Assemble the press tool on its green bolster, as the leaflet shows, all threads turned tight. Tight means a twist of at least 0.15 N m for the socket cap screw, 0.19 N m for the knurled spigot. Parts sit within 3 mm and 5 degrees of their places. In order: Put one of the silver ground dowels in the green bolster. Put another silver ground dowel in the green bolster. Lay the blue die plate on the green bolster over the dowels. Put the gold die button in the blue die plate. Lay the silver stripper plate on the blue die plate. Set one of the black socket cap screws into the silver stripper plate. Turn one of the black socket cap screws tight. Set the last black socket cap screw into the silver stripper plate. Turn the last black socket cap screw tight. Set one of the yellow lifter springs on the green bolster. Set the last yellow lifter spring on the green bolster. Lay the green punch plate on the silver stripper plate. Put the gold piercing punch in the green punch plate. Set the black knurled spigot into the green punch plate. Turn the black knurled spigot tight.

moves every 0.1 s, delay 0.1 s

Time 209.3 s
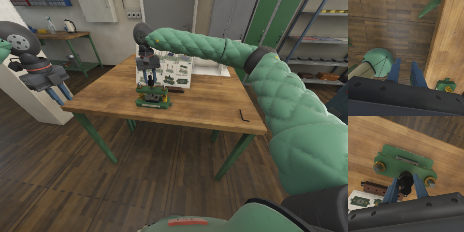C543 R470579402500600500407500463033e593543379 L390575352500600500531500595026e313537253

hold
hold
R501504499
R501510499
R501509499
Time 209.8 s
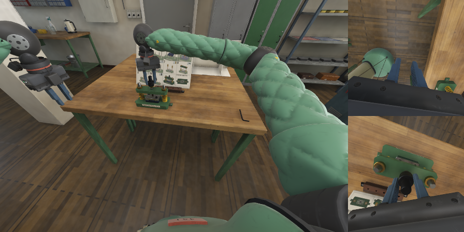C543 R470581402501600500407500463033e593543379 L390575352500600500531500595026e313537253

R501503500500499501500
R501500499500492501500
R501500499500483500500
R501500499500471500500
R501500499500461500500
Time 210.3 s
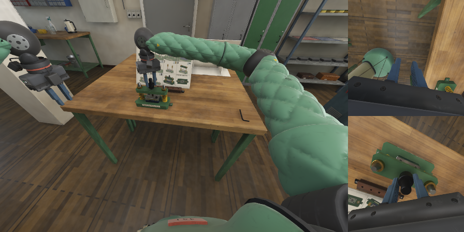C543 R470583402500600500415500448033e593545379 L390575351500600500531500595026e313537253

R501501499500456500500
R501501499500456500500
R501499499500472500500
hold
hold
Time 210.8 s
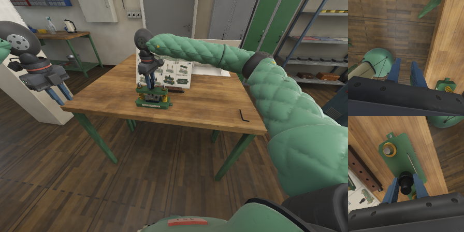C543 R470584402500600500462500408033e593548379 L390575352500600500531500595026e313537253

hold
R501499499500499500500
R501501499500502500500
R501501499500521500500e496499501
R501500499500543501500
R501500499500555501500
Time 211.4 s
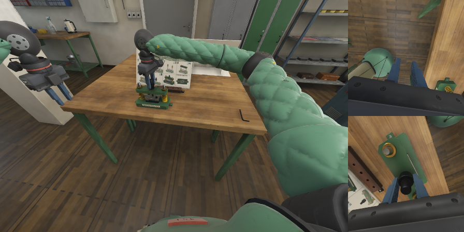C543 R470585402500600500453500412033e593547379 L390575352500600500531500595026e312537253

R501500499500557500500
R501500499500557500500
R501500499500558500500
R501500499500558500500e496498501
R501500499500557500500
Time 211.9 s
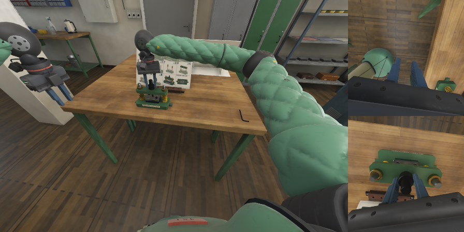C543 R470585402500600500400500492033e593547379 L390575352500600500531500595026e312537253

R501500499500557500500
R502500499500558500500
R502500499500558500500e498496500
R501500499500559500500
R501500499500559500500
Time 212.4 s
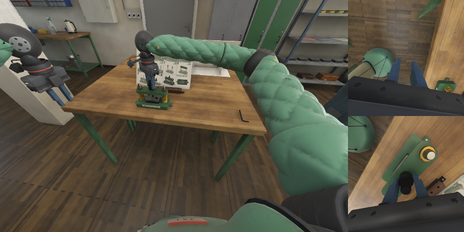C543 R470586403500600500441500580033e594544379 L390576352500600500531500595026e312537253

R501500499500558500500
R501500499500557500500
R501500499500557500500
R502500499500558500500
R502500499500558500500e495497501
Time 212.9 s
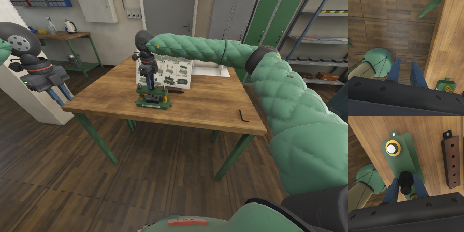C543 R470585403500600500538500592033e594542379 L390575352500600500531500595026e312537253

R502500499500557500500
R501500499500558500500
R501500499500558500500e494497501
R501500499500558500500
R501500499500557500500
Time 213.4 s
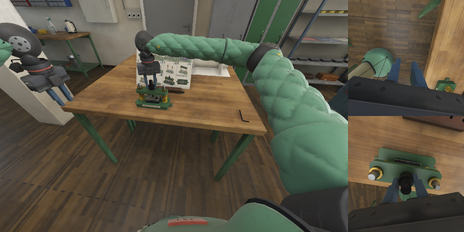C543 R470586403500600500599500515033e594539378 L390576352500600500531500595026e312537253

R501500499500558500500e497495500
R501500499500557500500
R501500499500559500500
R501500499500558500500
R501500499500554500500
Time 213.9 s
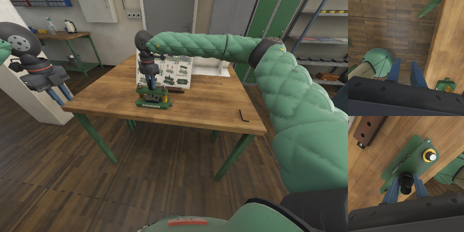C543 R470585403500600500565500424033e594535378 L390575352500600500531500595026e312537253

R501500499500535500500
R501500499500515500500
hold
hold
R501500499500499500510
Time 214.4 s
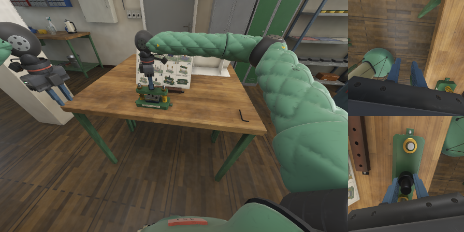C543 R470585403500600500518500402033e594533378 L390575352500600500531500595026e312537253

hold
hold
hold
R502498498500497500500
R502498499500478500500
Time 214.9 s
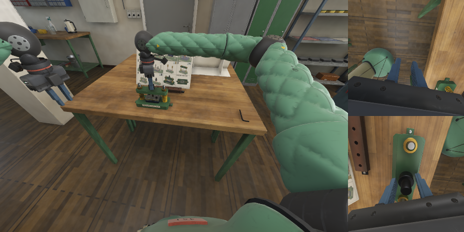C543 R470586402500600500519500402043e594534377 L390575352500600500531500595026e313537253

R501498499500458500500e496506502
R501499500500447500500
R501498499500445501500
R501499499500444501500
R501499499500445500500
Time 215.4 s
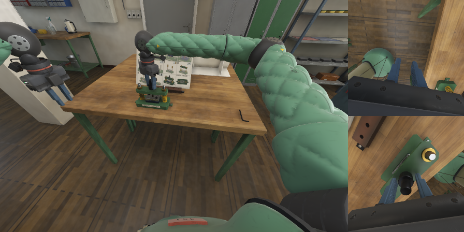C543 R470586402500600500577500436043e594536378 L390575352500600500531500595026e313537253

R501499499500444500500e495506502
R501498499500445500500
R502498499500445500500
R501498499500445500500
R501499499500445501500
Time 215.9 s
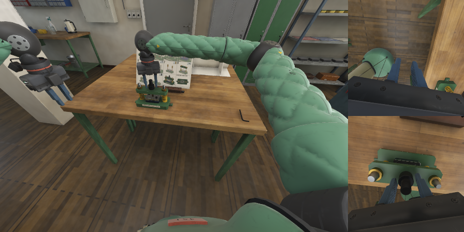C543 R470586402500600500596500529043e594538378 L390575352500600500531500595026e313537253

R501499499500445501500
R502498499500444500500
R501498499501444500500e494505502
R501498499500444500500
R501498500500444500500
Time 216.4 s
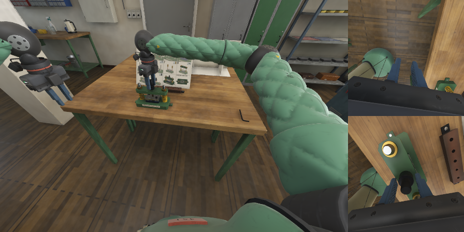C543 R470586402500600500529500596043e594542379 L390575352500600500531500595026e312537253

R501499500500444500500
R501499499500445501500
R502499499500444500500e495507502
R502498499500445500500
R501498499500444500500
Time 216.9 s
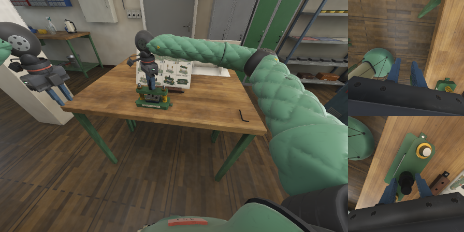C543 R470586402500600500436500577043e594545379 L390576352500600500531500595026e313537253

R501499499500444500500
R501498499500444500500
R501498499500445500500e496503501
R501498499500445500500
R501498499500448500500
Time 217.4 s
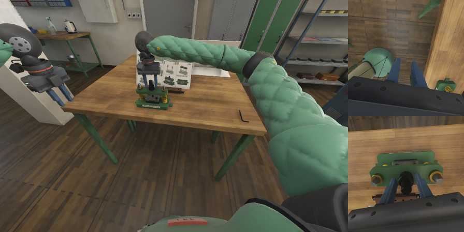C543 R470586402500600500401500489043e594547379 L390576352500600500531500595026e312537253

R501499499500467500500
hold
R501498500500498500500
hold
R501498499
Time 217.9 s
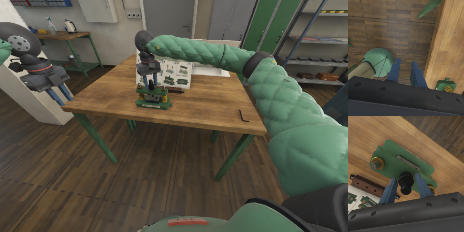C543 R470586402500600500418500443043e593547379 L390575352500600500531500595026e312537253

R502498499500500500460
R502498499500500500460
R501499499500500500460
R501499499500500500490
R501499499500504500490
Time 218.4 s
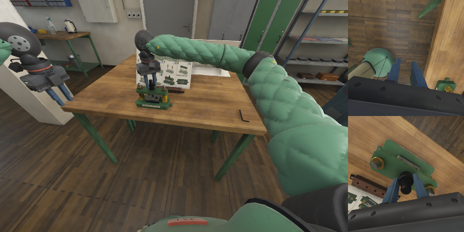C543 R470585402500600500418500443033e593547379 L390575352500600500531500595026e313537253

R501499499500522500490
R501499499500542500500
R501499499500554500500
R501499499500555500500e496498501
R501499499500556500500
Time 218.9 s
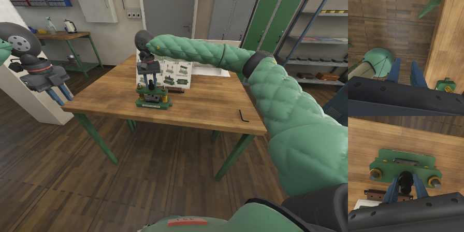C543 R470585402500600500401500488033e593547379 L390575352500600500531500595026e312537253

R501499499501556500500
R501499499500555500500
R502499499500555500500e498496500
R502499499500555500500
R502499499500556500500
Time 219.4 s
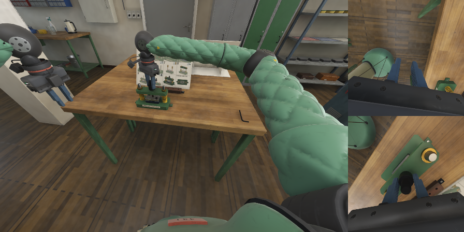C543 R470586402500600500435500576033e594545379 L390576352500600500531500595026e312537253

R501499499500557500500
R501499499500556500500
R501499499500555500500
R502499499500556500500
R502499499500555500500e495497501
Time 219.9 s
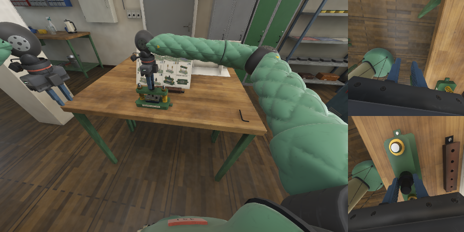C543 R470585403500600500528500596033e594542379 L390575352500600500531500595026e313537253

R502499499500555500500
R502499498500555500500
R501499498500556500500e494497501
R501499499500556500500
R501499499500555500500
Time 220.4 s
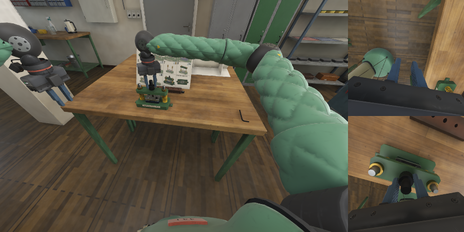C543 R470586402500600500596500529033e595540378 L390576352500600500531500595026e313537253

R501499499500556500500e494496501
R501499498500556500500
R501499498500555500500
R501499499500556500500e496494500
R501499499499555500500
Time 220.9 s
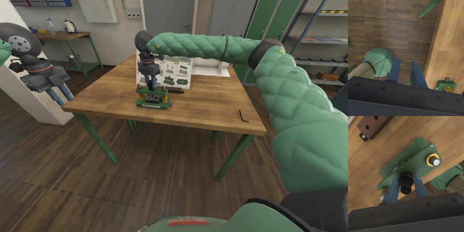C543 R470586403500600501577500436033e594536378 L390576352500600500531500595026e312537253

R501499499500552500500
R501499499500533500500
R501499499500514500500
hold
hold
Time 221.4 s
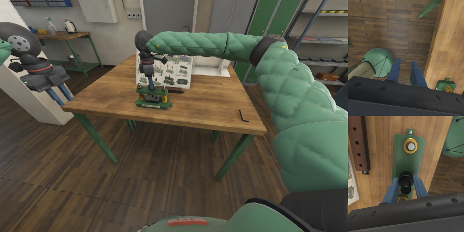C543 R470586403500600500519500402033e594533377 L390575352500600500531500595026e312537253

R501499499500500500510
hold
hold
hold
R502498499500497500500
R502498499500478500500
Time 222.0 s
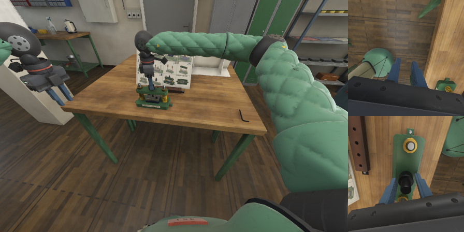C543 R470586402500600500519500402043e594533377 L390575352500600500531500595026e313537253

R501499499500458501500
R501499499500447500500
R501498499500445500500
R501498499500444500500e496508502
R501499499500444500500
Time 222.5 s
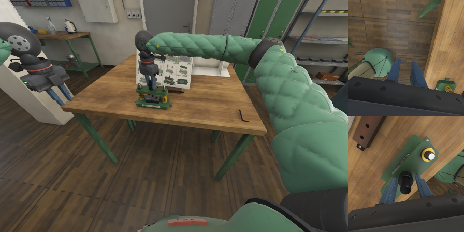C543 R470586402500600500577500436043e594536378 L390575352500600500531500595026e312537253

R501498499500445500500
R501499499500446500500
R501499500500445500500
R501499499500444500500e496507502
R501499499500444501500
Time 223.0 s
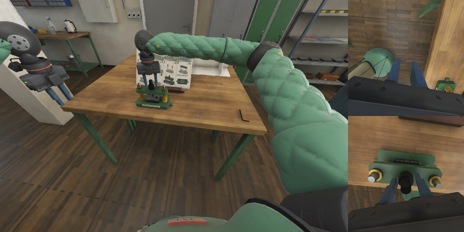C543 R470585402500600500596500528043e594539378 L390575352500600500531500595026e313537253

R501498499500444501500
R502499499500443500500
R501498499500445500500
R501499499500445500500e494506502
R501499499500444500500
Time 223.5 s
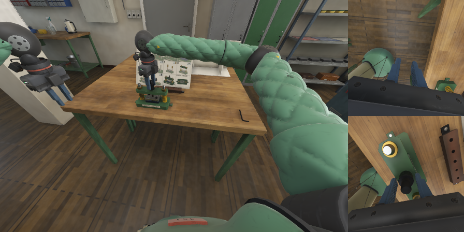C543 R470586402500600500529500596043e594542379 L390575352500600500531500595026e312537253

R501498499500444500500
R501498499500444500500
R501499500500445500500
R502499499500444500500
R502499499500446500500e497504501
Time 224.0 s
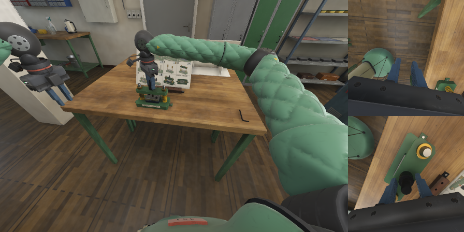C543 R470586402500600500435500576043e594545379 L390575352500600500531500595026e313537253

R501498499500444500500
R501498499500444500500
R501498499500444500500
R502499500500446500500
R501499500500448500500
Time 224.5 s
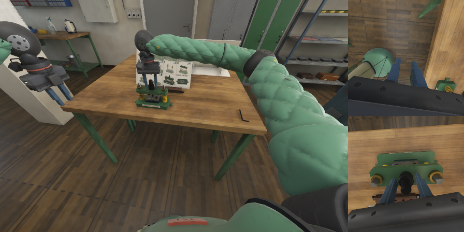C543 R470585402500600500401500489043e594546379 L390575352500600500531500595026e313537253

R501499499500466500500
R501498498500487500500
R501498499
hold
R501499499500500500460
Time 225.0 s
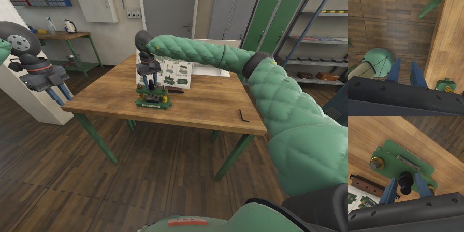C543 R470585402500600500418500443043e593548379 L390575352500600500531500595026e313537253

R501499499500500500460
R501498499500500500460
R501498499500500500490
R501498499500504500490
R501498499500522500490e496499501
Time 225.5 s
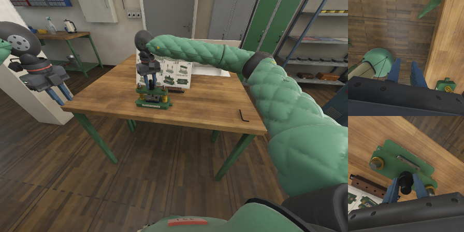C543 R470585402500600500418500443033e593548379 L390575352500600500531500595026e312537253

R501498499500542500500
R501498499500553500500
R501498499500555500500
R501498499500555500500e496498501
R501498499500556500500
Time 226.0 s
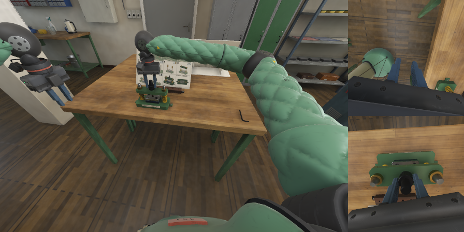C543 R470586402500600500400500508033e593547379 L390576351500600500531500595026e312537253

R501498499500556500500
R502498499500556500500
R502498499500556500500e497496500
R502498499500556500500
R501498499500555500500
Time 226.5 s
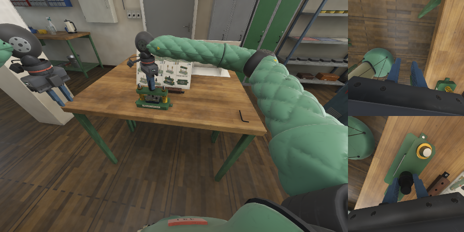C543 R470586402500600500452500588033e594545379 L390576351500600500531500595026e313537253

R501498499500556500500
R501498499500556500500
R502498499500556500500
R502498499500555500500e495497501
R502498499500556500500
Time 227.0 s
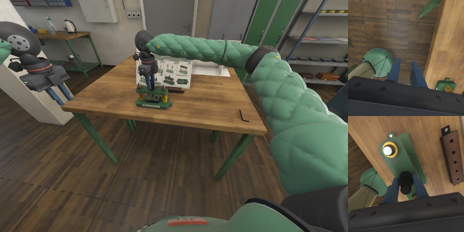C543 R470586402500600500546500589033e594542379 L390575352500600500531500595026e313537253

R502499499500556500500
R501498499500556500500e494496501
R501498499500556500500
R501499499500556500500
R501499499500555500500
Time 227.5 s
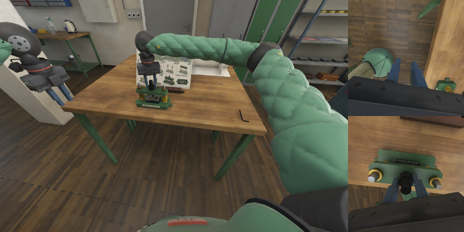C543 R470586403500600500599500510033e594539378 L390576352500600500531500595026e313537253

R501499499500555500500e496494500
R501499499500556500500
R501499499500557500500
R501499499500556500500
R501499499500553500500
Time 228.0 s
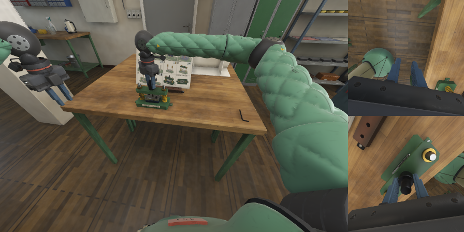C543 R470586403500600500564500423033e594535378 L390575352500600500531500595026e312537253

R501498499500533500500
R501498499500514500500
hold
hold
R501498499500500500510
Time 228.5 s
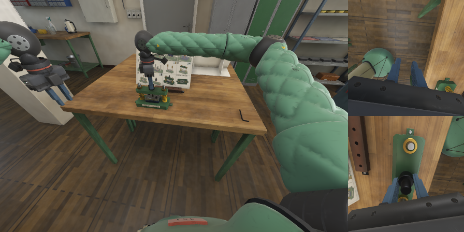C543 R470586403500600500518500402033e594533377 L390575352500600500531500595026e312537253

hold
hold
hold
R502499499500496500500
R502499499500478500500
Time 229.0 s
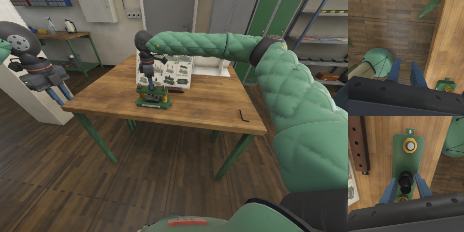C543 R470586402500600500519500402043e594533377 L390575352500600500531500595026e313537253

R501499499500458500500
R501499499500447500500e495510503
R501499499500445500500
R501499499500445500500
R501499499500443500500e496508502
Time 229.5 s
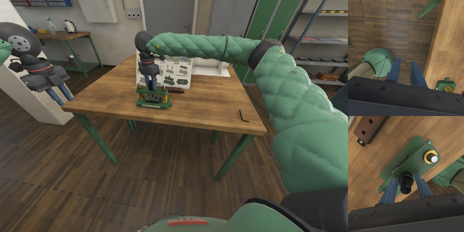C543 R470586402500600500582500443043e594536378 L390576352500600500531500595026e313537253

R501498499500444501500
R501498499500445500500
R501498499500445500500
R501499499500445500500
R502499500500445500500
